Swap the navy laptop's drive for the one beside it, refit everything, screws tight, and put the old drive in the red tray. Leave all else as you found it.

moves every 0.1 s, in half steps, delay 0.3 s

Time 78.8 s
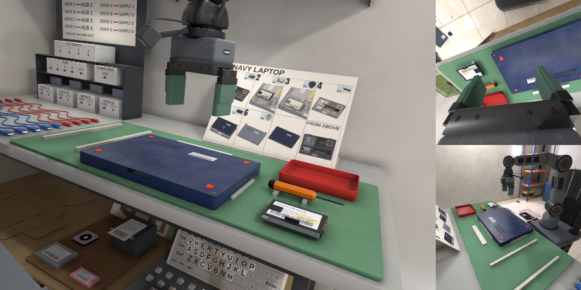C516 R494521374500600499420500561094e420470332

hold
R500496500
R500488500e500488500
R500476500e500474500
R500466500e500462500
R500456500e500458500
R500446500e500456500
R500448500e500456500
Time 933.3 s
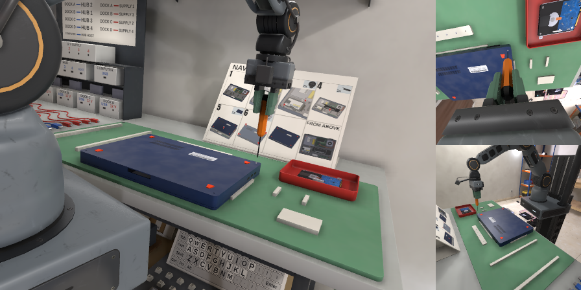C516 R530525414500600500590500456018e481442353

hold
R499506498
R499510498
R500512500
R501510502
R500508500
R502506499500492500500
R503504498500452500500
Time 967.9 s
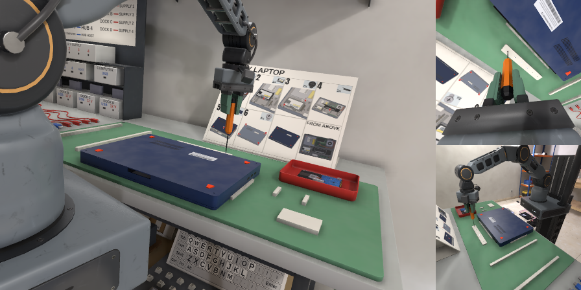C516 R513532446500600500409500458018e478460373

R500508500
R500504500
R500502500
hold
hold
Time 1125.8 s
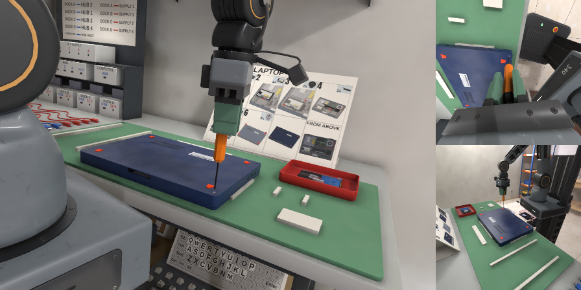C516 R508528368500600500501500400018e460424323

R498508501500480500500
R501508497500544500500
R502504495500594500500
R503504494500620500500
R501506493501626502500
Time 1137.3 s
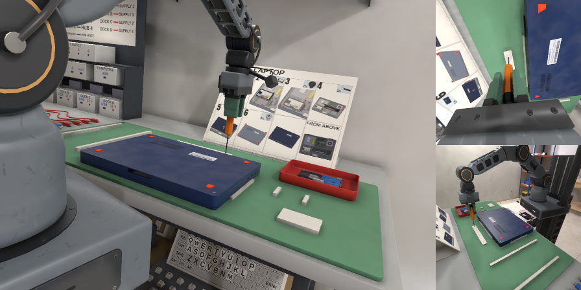C516 R516534444500600500451499413018e479459372

R500486500
R500484500
R500488500
hold
hold
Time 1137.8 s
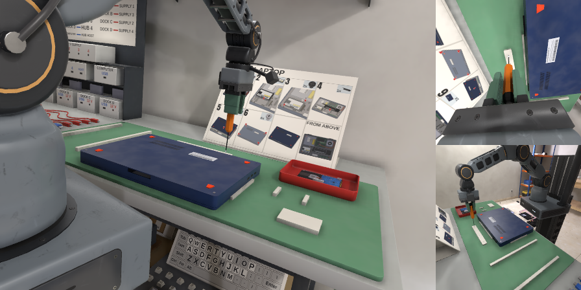C516 R516531444500600500451500413018e479458371

hold
R507482492500472500500
R517466477500446500500
R534466454503436501500
R545478434500436500500
R551488423500436500500
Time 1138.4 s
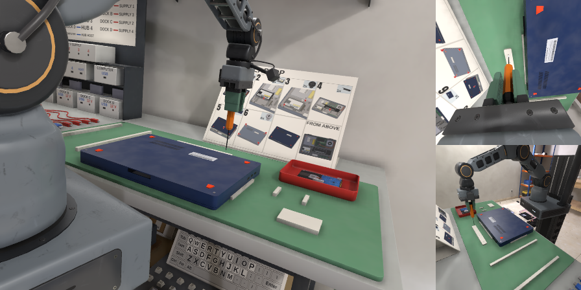C516 R516529443500600499458499409018e479457371

R550492422500434500500
R545496429500434500500
R537500443499434498500
R524508461499434498500
R513514479500438500500
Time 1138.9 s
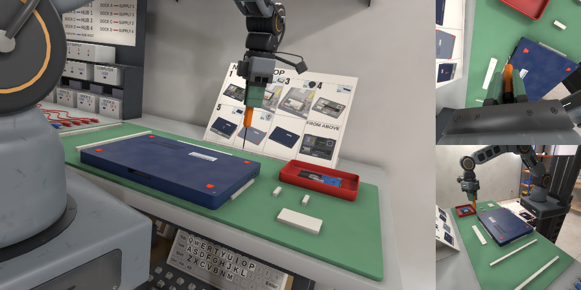C516 R528524424499600500521501402018e482446358

R507512492500462500500
R501506497500486500500
hold
hold
hold
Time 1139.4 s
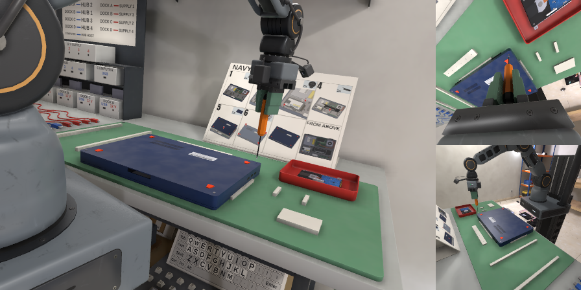C516 R533526417499600500563500423018e483445356

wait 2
R500504500
R500508500
R500508500
R500508500
R500506500
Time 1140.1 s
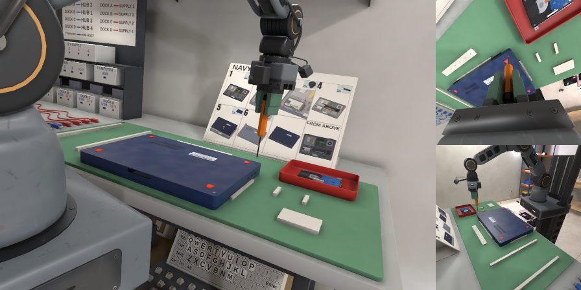C516 R533527417499600500564500423018e483445356

R500506500
hold
hold
R500498500
R500496500
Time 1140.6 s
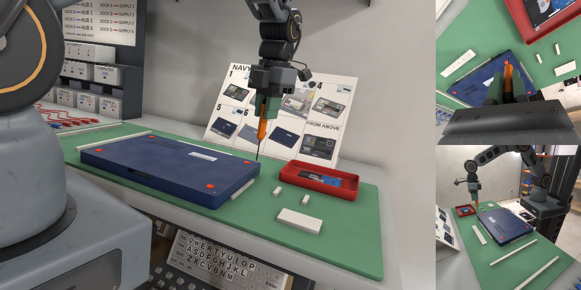C516 R533528417500600500564500423018e484445356

R503492501
R503492501
R500498500
R500504500
R500506500
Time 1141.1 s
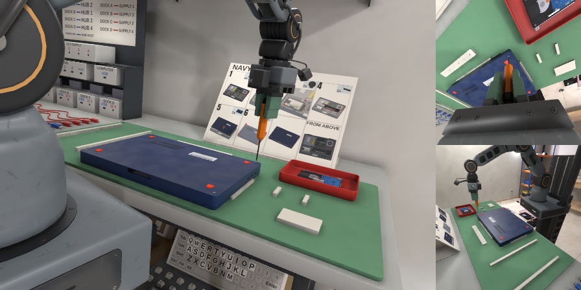C516 R533527417500600500564500423018e484445356

R500506500
hold
hold
hold
R500502500
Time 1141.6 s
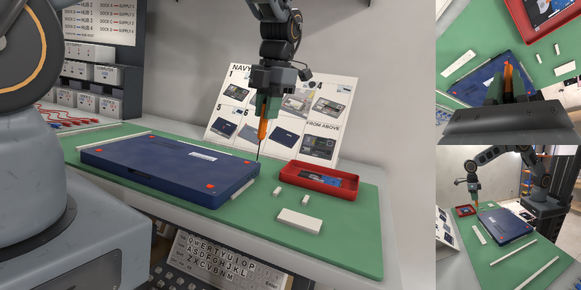C516 R533528417499600500564500423018e484446356

hold
R500502500
hold
hold
hold
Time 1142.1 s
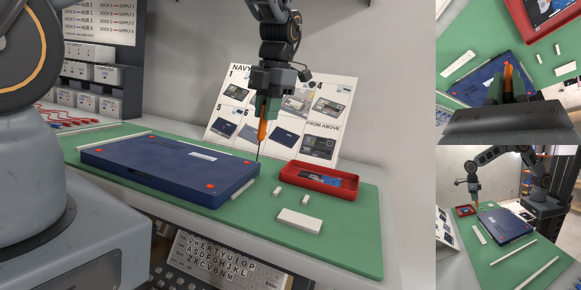C516 R533529417500600500564500423018e484446356

R500502500
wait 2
R503502496500550500500
R503504494500598500500
R502504492500622500500
R501506493498624501500
R499506494498624501500
R497506495498624501500
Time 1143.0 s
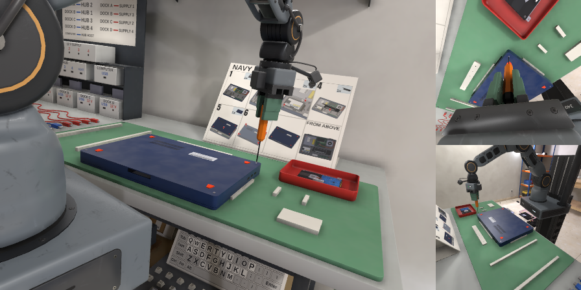C516 R533529416500600501513501401018e484445356

R496506493498624501500
R494506494500626500500
R494506497500626500500
R495506498499624503500
R494506501499624503500
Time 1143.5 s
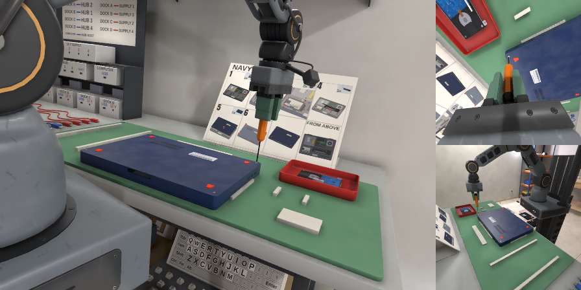C516 R532529415500600500416500445018e483444355

R494506501501626502500
R492506502500626500500
R495506503500624500500
R496506505499624503500
R497506506501624502500
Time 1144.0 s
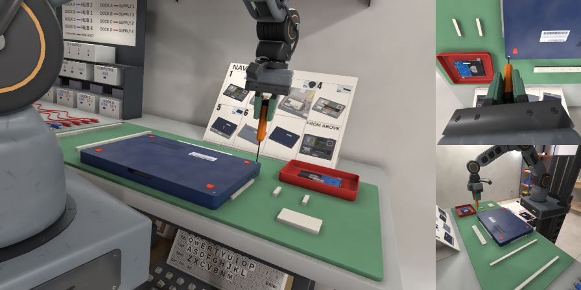C516 R531529415500600500414500552018e482443355

R499506507500624500500
R499506507500626500500
R502506508501626502500
R504506507501624502500
R506506506500624500500
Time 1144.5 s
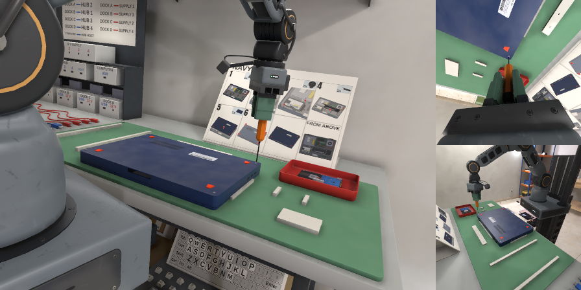C516 R530529416500600500509500600018e482444356

R505506504500626500500
R506506503500626500500
R507506501500624500500
R507506501500624500500
R508506498500616500500
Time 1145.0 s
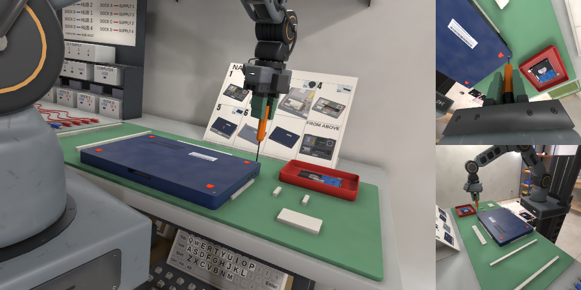C516 R531529418500600500594501535018e483445357

R506506499500576500500
R502506499500530500500
hold
hold
R502500499
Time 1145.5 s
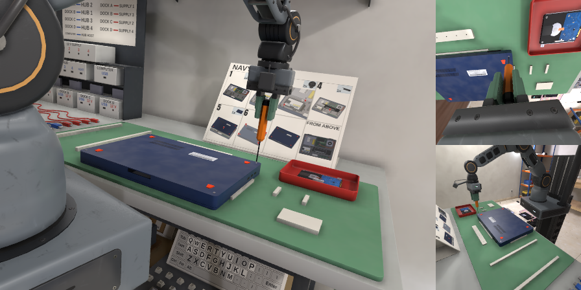C516 R532529418499600500591501459018e484446357

R500494500500492500500
R498494501500452500500
R494496501500406500500
R493498499500382500500
R495498498502378499500
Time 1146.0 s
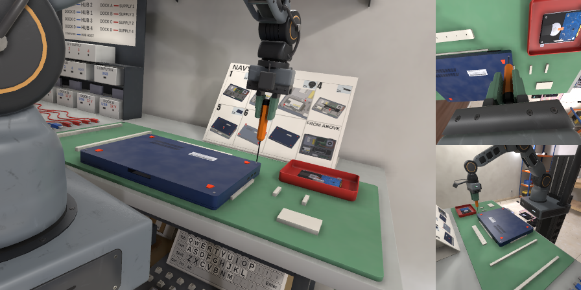C516 R532528418499600500596501472018e483446356

R494498497502378499500
R495500496500378500500
R495500496500378500500
R497500495500378500500
R498500492500378500500
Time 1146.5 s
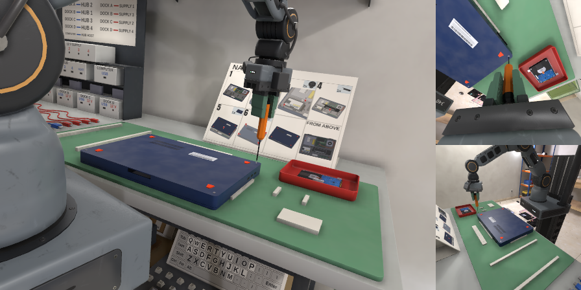C516 R530528417500600500569500573018e482444356

R500500491500376500500
R502500492500376500500
R503500494502378499500
R504500495502378499500
R505500497501376497500
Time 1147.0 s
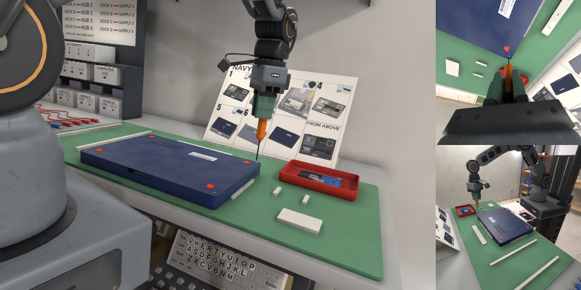C516 R530528415499600500465500594018e482444355

R507500496499376498500
R506500499500378500500
R507500501500378500500
R507500501500376500500
R505500502500376500500
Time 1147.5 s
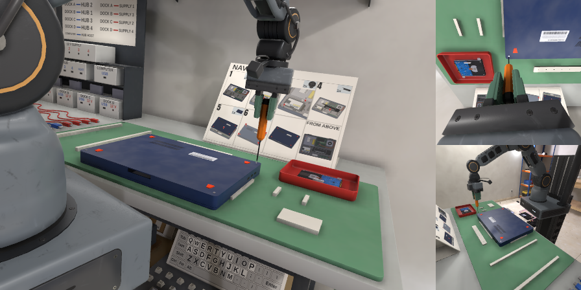C516 R531528414500600500402500520018e482443354

R505500504502378499500
R505500504502378499500
R503500505501376497500
R502500508499376498500
R500498509500378500500
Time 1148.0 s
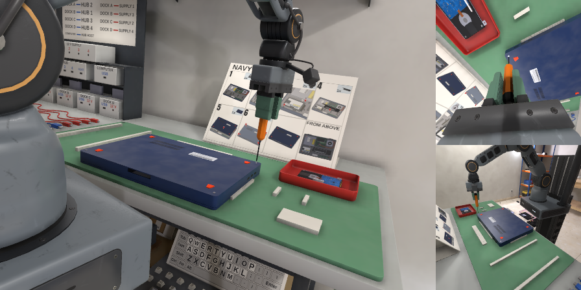C516 R533528415499600500448500415018e484444355

R499498507500378500500
R497500504502386499500
R497504504500426500500
R498508501500480500500
R501508497500544500500
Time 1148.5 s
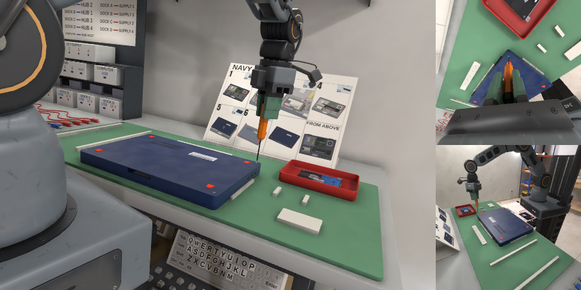C516 R533528417500600500552500415018e484445356

R503504494500594500500
R503506494499620503500
R501506493498626501500
R498506492500626500500
R496506493500624500500
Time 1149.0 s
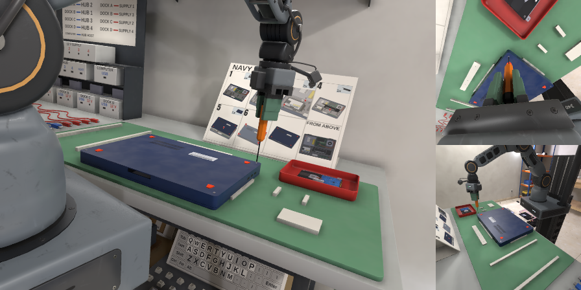C516 R533529416499600500512500401018e484446356

R497506495499624503500
R495506496499626503500
R494506497498626501500
R494506497500626500500
R493506499501626502500
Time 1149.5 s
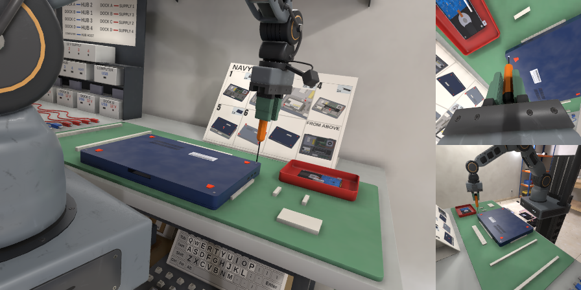C516 R532529415500600500416500446018e483444355

R494506501499626503500
R493506504498626501500
R493506504498626501500
R496506505501626502500
R498506505501626502500
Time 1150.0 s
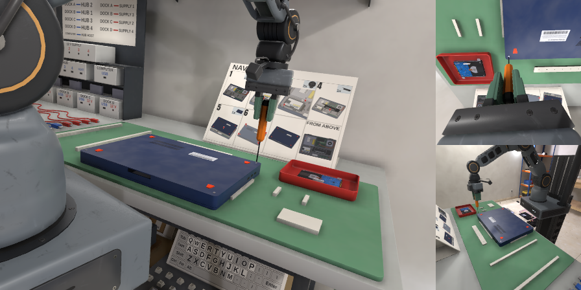C516 R531529415500600500415500552018e482444355

R499506507501626502500
R499506507500624500500
R501506506500624500500
R503506505500626500500
R505506504501626502500
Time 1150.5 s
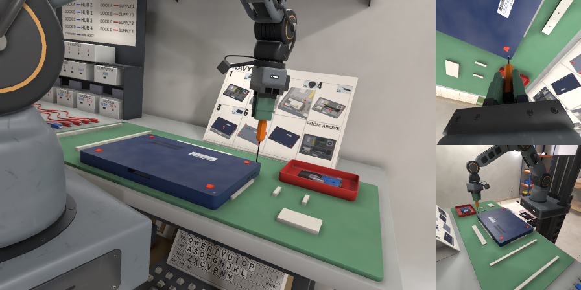C516 R530529416500600500510500600018e482444356

R506506503501626502500
R506506503500626500500
R508506502500626500500
R507506501500626500500
R508506498500618500500
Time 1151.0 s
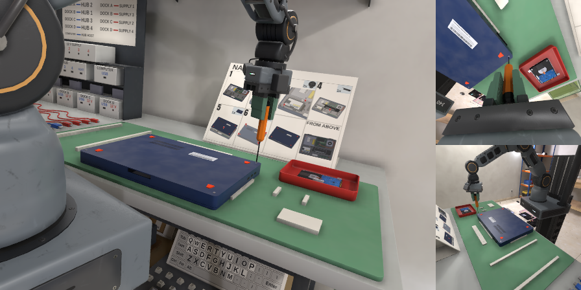C516 R531529417499600500589500545018e483445356

R503506498500576500500
R502506499500530500500
hold
hold
R502500499
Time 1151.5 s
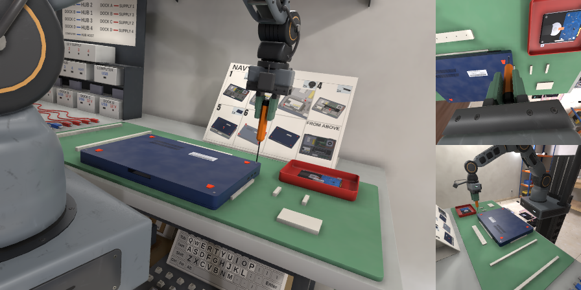C516 R532529418500600500591500459018e484446357

R500494500500494500500
R498494501500452500500
R494496501500406500500
R493498499500382500500
R495500498500378500500
R494500497500378500500
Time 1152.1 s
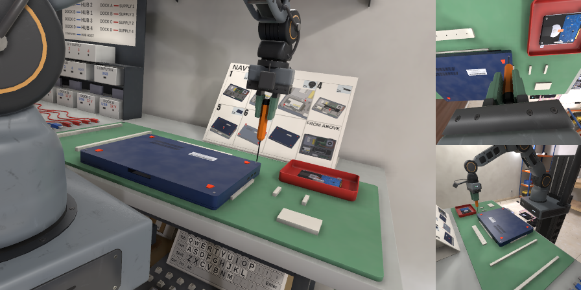C516 R532528418500600500598500481018e483445356

R495500496500378500500
R494498494502378499500
R496500493502376499500
R499500494500376500500
R501500493500378500500
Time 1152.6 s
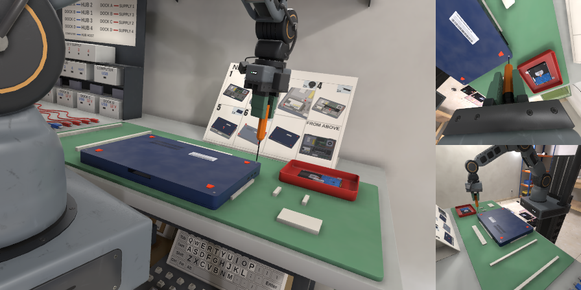C516 R530528417499600500569501572018e483445356

R503500494500378500500
R503500494500376500500
R504500495499376498500
R504500495502378499500
R505498497502378499500
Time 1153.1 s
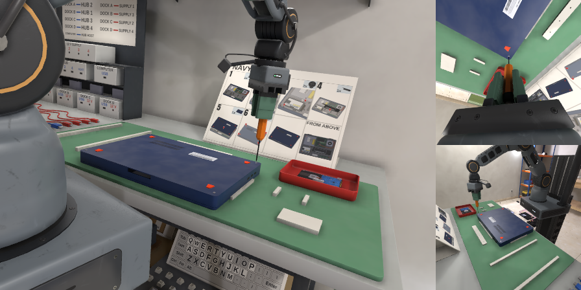C516 R530528415499600500455500589018e482444355

R508498498500376500500
R507500501499376498500
R507500501500376500500
R505500502502378499500
R506500503502378499500
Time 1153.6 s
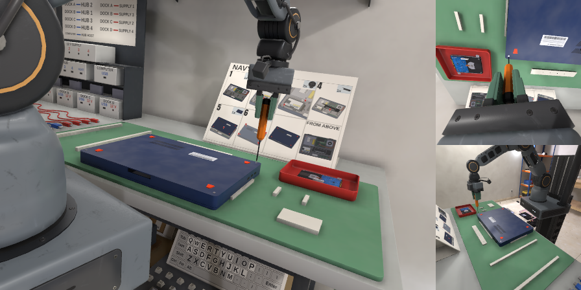C516 R532528414499600500400499498018e483444355

R505500504500376500500
R503500505500376500500
R501500506502376499500
R499500507502378499500
R499500507499378498500
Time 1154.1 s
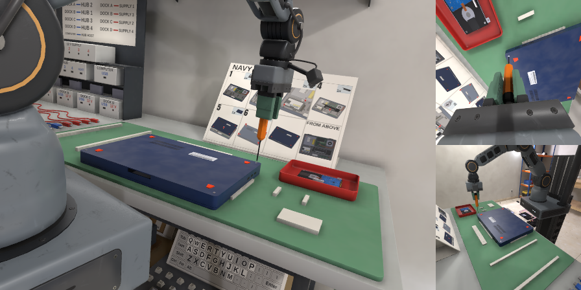C516 R533528415499600500458500409018e484445355

R497500506499386498500
R497504504500426500500
R498508501500480500500
R503508498500544500500
R502504495500594500500
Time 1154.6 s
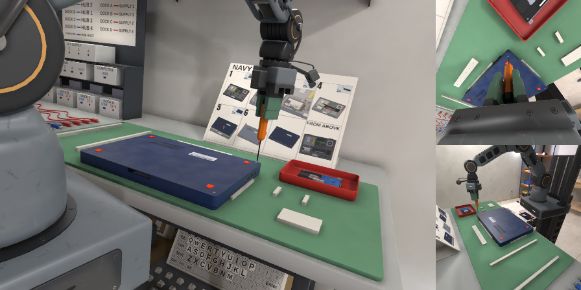C516 R533528417500600500558500419018e484446356

R502506492500620500500
R501506493500626500500
R501506493500626500500
R499506494498624501500
R497506495498626501500
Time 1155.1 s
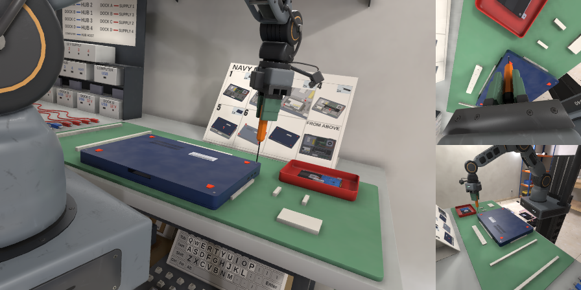C516 R533529416500600500501500400018e484445356

R495506496500626500500
R494506497500626500500
R494506497500626500500
R493506499501626502500
R494506501501624502500
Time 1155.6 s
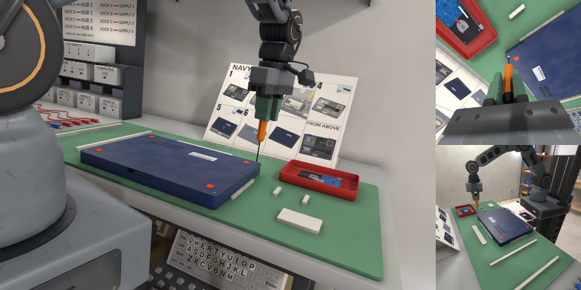C516 R532529415500600500410500456018e483444355

R495506503499624503500
R496506505498626501500
R496506505500626500500
R497506506500626500500
R498506505501626502500
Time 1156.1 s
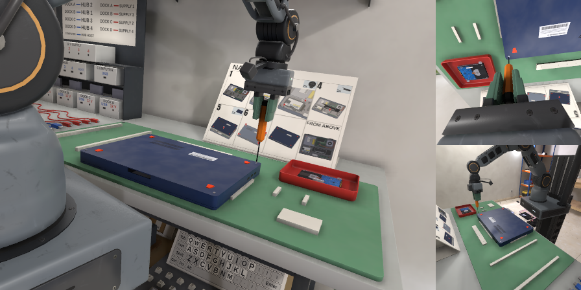C516 R530529415500600500421500561018e482444355

R499506507501626502500
R501506506501626502500
R504506507500626500500
R506506506500626500500
R505506504500626500500
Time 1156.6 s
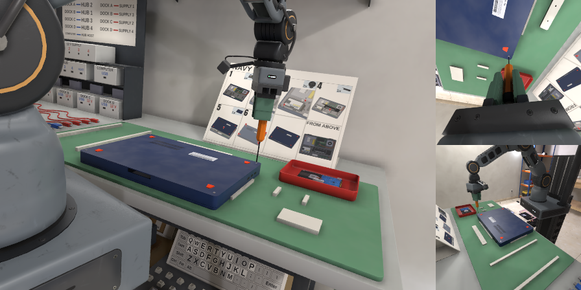C516 R530529416500600500521500598018e482444356

R506506503500626500500
R507506501500626500500
R509506500500626500500
R508506498500618500500
R505506497500576500500
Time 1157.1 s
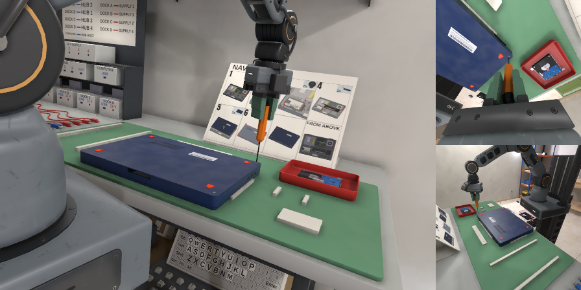C516 R531529418500600500597500523018e483446357

R502506499
hold
R500506500500502500500
hold
R500500500
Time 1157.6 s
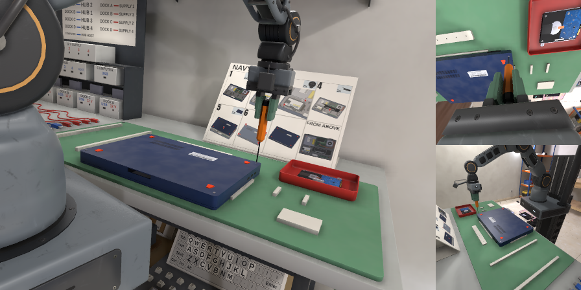C516 R532529418500600500591500458018e484446357

R500494500500494500500
R498494501500452500500
R496494500500406500500
R493498499500382500500
R493500499500376500500
R494500497502376499500
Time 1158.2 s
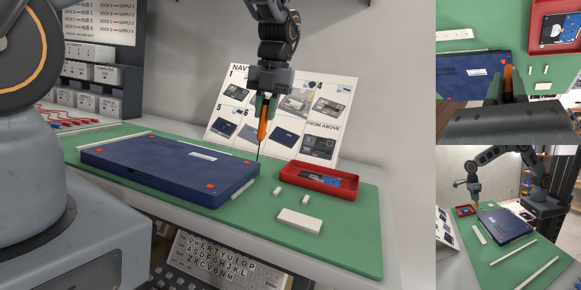C516 R532528418500600500598500480018e483445356

R495500496502378499500
R496500493500378500500
R497500495500378500500
R499500494500376500500
R501500493500376500500
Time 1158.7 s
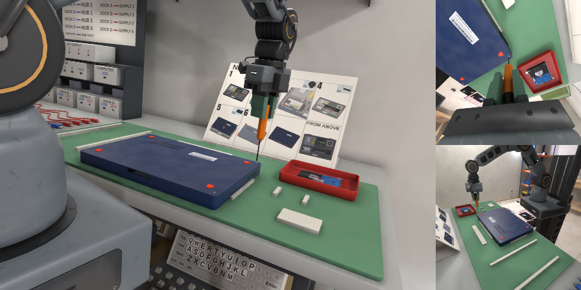C516 R530528417500600500561500579018e482444356

R502500492499376498500
R503500494501378497500
R503498494502378499500
R504498495500376500500
R505500497500376500500
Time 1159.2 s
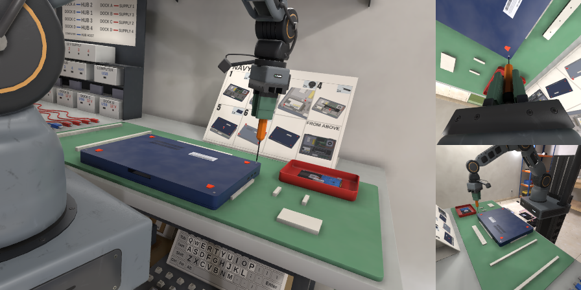C516 R530528415500600500455500589018e482443355

R506500499500378500500
R507500501500378500500
R507500501499376498500
R506500503501376497500
R505500504502378499500
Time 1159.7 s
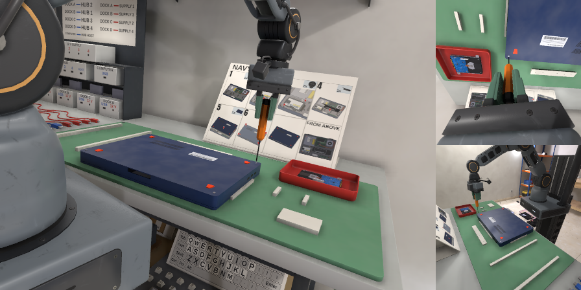C516 R531528414499600500400499499018e483444355

R505500504500378500500
R503500505500376500500
R501500506500376500500
R499500507502376499500
R499500507502376499500
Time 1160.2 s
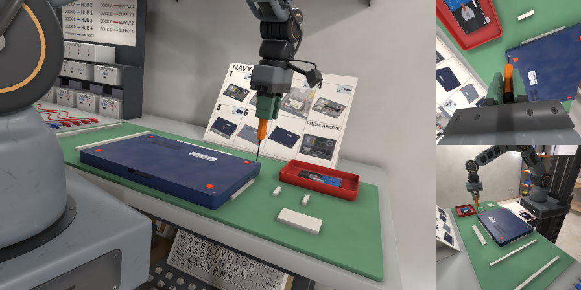C516 R533528415500600500457500410018e484445355

R498500505500386500500
R497504504500428500500
R498508501500480500500
R501506497500544500500
R503504494500594500500
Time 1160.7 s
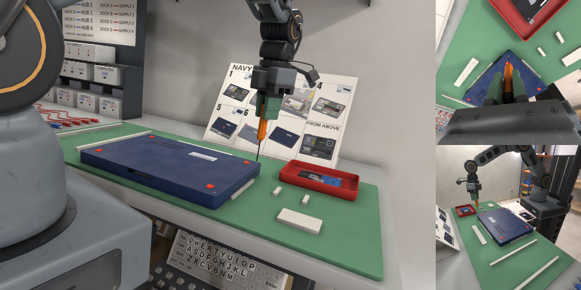C516 R533528417499600500558500419018e484446356

R503504494500618500500
R501506493498624501500
R501506493498624501500
R498506492498624501500
R496506493498624501500
